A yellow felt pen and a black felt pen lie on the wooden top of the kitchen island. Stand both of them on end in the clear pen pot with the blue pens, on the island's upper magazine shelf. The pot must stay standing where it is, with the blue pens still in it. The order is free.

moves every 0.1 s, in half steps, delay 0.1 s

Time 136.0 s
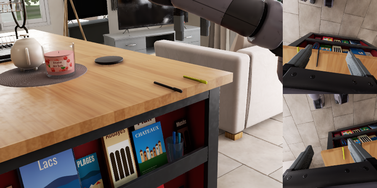C519 R596533541499600501419500442094e657497574 L533545511501600499419500441094e508501444

hold
R500504500 L500504500
R500516500e500516500 L500516500e500516500
R500530500e500532500 L500530500e500532500
R500544500e500542500 L500544500e500542500
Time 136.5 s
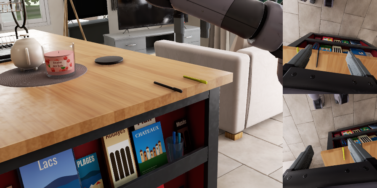C519 R596535541499600501419500442094e657498574 L533547510500600499419500441094e508502444

R500552500e501546503 L500552500e498546499
R500548500e499546502 L500548500e498544499
R500542500e499542502 L500542500e500542500
R500540500e500540500 L500540500e500540500
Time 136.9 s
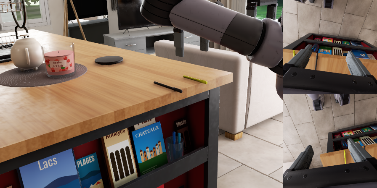C519 R596546541499600501419500442094e657508575 L533558511501600499419500441094e508512444

R500538500e501538498 L500538500e500540500
R500540500e500540500 L500540500e500540500
R500538500e500540500 L500538500e500538500
R500538500e500540500 L500538500e500538500
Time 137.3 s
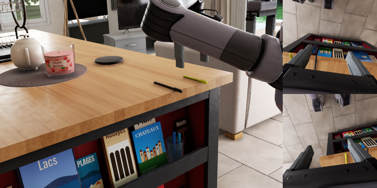C519 R596555541499600501419500442094e657517575 L533567511500600499419500441094e508521444

R500532500e501536498 L500532500e502536501
R500520500e500526496 L500520500e502528501
hold
hold
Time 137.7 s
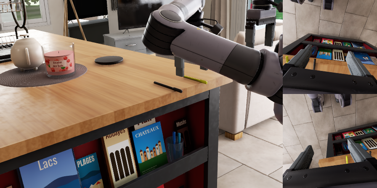C519 R596560541499600501419500442094e657524574 L533572511501600499419500441094e508528444

hold
hold
hold
R506500502 L501502503499514497487
R513500505 L502506507496532494478
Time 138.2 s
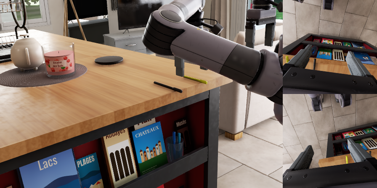C519 R596560541499600501419500442094e657524574 L533572511501600499419500441094e508529444

R524500511e528492504 L503508514493556491500
R532502516e542486503 L505510517492576488469
R542500520e548492507 L506510519492584486500
R547500522e551504512 L503512520494588487489
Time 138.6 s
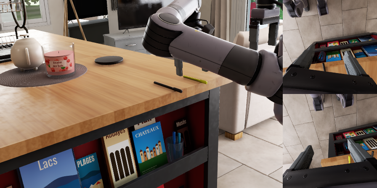C519 R601560543499600501419500442094e663523575 L534574513506600494403504476065e508531449

R552500526e555510514 L501512520498588489500
R555500525e557514513 L499514519502588490491
R555498525e556514510 L499514521503588491500
R551500523e553514507 L497514525505588493496
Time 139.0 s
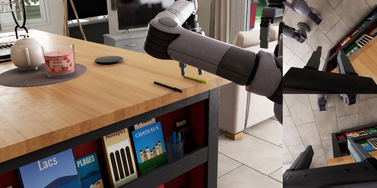C519 R612560548499600501419500442094e675525578 L534576517509599487409513540045e508534457

R544500520e545512504 L497514525508588496500
R536500518 L497516525510588497500
R526500512 L495516526511588500500
R516500508 L493516530512588502500e502508511
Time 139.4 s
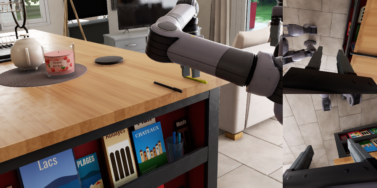C519 R622560552499600501419500441094e685527579 L534579523504599487454513588041e509538463

L493516531514588507500e500506504
L493516531517588513500e497510501
R500500500 L490518533518586515500e495512496
L489518534518584520500e494514493
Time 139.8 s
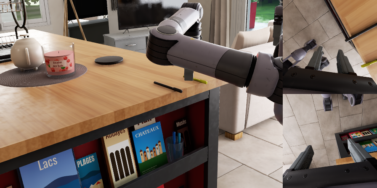C519 R624560554499600501419500442094e687528579 L532583529494600498518503598041e509540465

L491518537519580524500e493510489
L493516536519574524500
L495512526514554520500
L496506516510534512500
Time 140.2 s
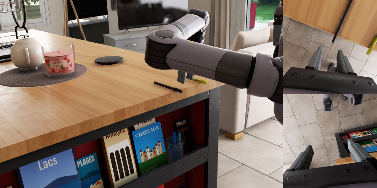C519 R624560554499600501419500442094e687528579 L530587537483597519570498571041e508543463

L497502508506516507500
hold
hold
hold
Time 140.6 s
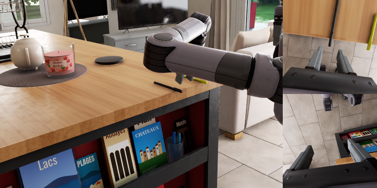C519 R624560554499600501419500442094e687528579 L530588539480594527581500559041e507544461

L497508503498500499497
L495520507498500499495
L491534512
L489542513501498498500
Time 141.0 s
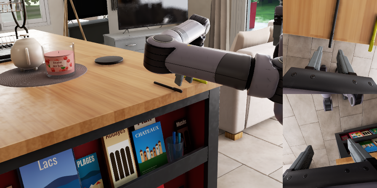C519 R624560554499600501419500442094e687528579 L529591540481595526581500559041e507545462

L491542514
L491538512500500500500
L495526509
L496516505
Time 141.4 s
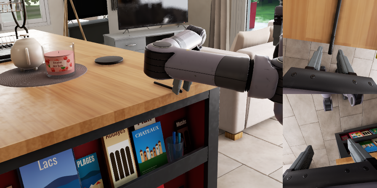C519 R624560554499600501419500442094e687528579 L527599543481595525580500559036e507549463

L499508502500500500495
L500502500
hold
L500500500500500500470
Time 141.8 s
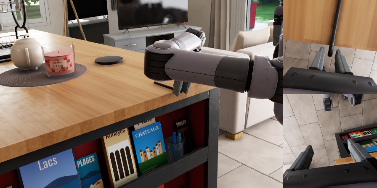C519 R624560554499600501419500442094e687528579 L527601543481595526580500559031e507550464

L500500500
hold
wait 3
L500486500
L500468500501496498500
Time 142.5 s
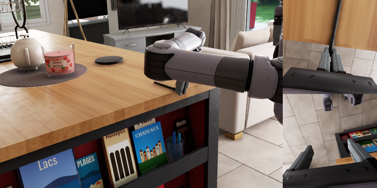C519 R624560554499600501419500442094e687528579 L527601543481595526580500559010e507550464

L505440498503486497500
L512422496507470494500e506460500
L528440489511448487500e506466500
L540468483518430481500e504480500
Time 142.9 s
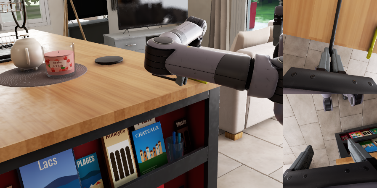C519 R624560554499600501419500442094e687528579 L528589543481595526573496568010e508545464

L543494482520422480500
L540506483520420480500
L539518487523422479500
L535522492525422477500
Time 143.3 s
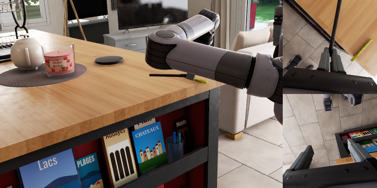C519 R624560554499600501419500442094e687528579 L537586539479594528524477594010e509543464

L532526495527420478500
L530530500527422478500
L526536505530424477500
L521542508534424478500e504526518
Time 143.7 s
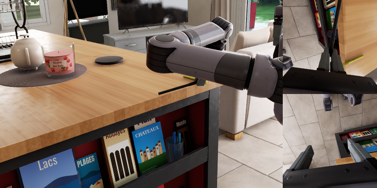C519 R624560554499600501419500442094e687528579 L544591538475591533465459584010e509546467

L518546509536426477500e506532519
L517550513537428475500e509540522
L515554518539430474500
L512558519543430475500
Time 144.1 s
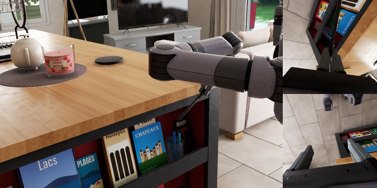C519 R624560554499600501419500442094e687528579 L548601540469586541422452540010e510554471

L509564522545434476500
L505568527548438475500
L501574532548442473500
L498578535550446476500e525582507
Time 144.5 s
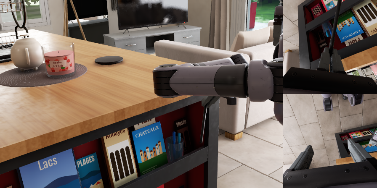C519 R624560554499600501419500442094e687528579 L550615545460577550408465482010e513569476

L491582541549454478500e529580502
L488580543545462482500e530574498
L489562534534474489500e526554499
L492538523521488495500
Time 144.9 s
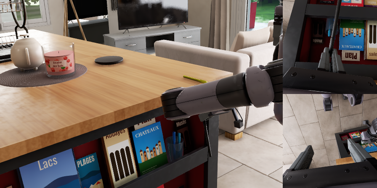C519 R624560554499600501419500442094e687528579 L549633553452564560418492443010e519586476

L494518511510496497500
hold
hold
hold
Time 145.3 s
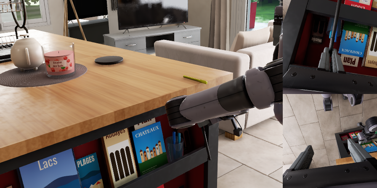C519 R624560554499600501419500442094e687528579 L547638556450559563422501438010e521591476

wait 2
L502488501510500508500
L501474503521500518500
L504466501533500527500
L506464502541498534500e517514513
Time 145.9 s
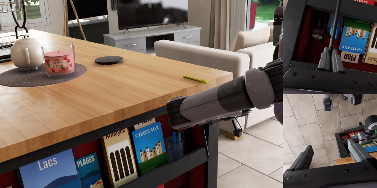C519 R624560554499600501419500442094e687528579 L548635557447551567422500438010e522591476

L507470505544498536500e525516520
L505478510544500536500e531522520
L503490516543500535500e537526520
L501498526541498534500e547528524
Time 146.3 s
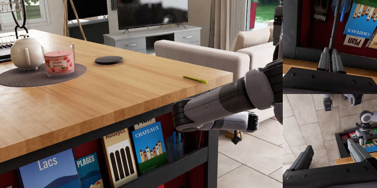C519 R624560554499600501419500442094e687528579 L549629558438513577422500437010e527595479

L494506540535498532500e552528528
L481510551528498527500e552522528
L461508554e531506520
L446504548497498501500e504490512
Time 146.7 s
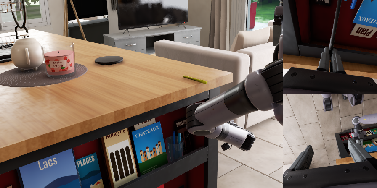C519 R624560554499600501419500442094e687528579 L547630566438476575423498436010e538601485

L439506537484498492500
L441508527478500485500
L446516518475502480500
L452524514474502478500
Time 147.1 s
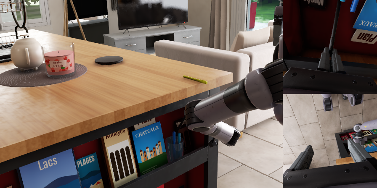C519 R624560554499600501419500442094e687528579 L533631575437488576423496436010e533596485

L460530515475502476500
L466534517477500476500
L468538518480500478500e491486501
L470540517482502479500
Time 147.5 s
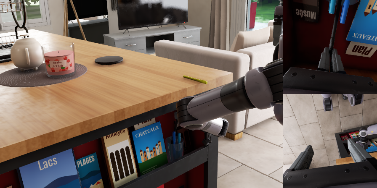C519 R624560554499600501419500442094e687528579 L526637578437510577422498437010e529594483

L474542518482502480500
L477542517484500481500
L479542516487500482500
L482540515488502485500
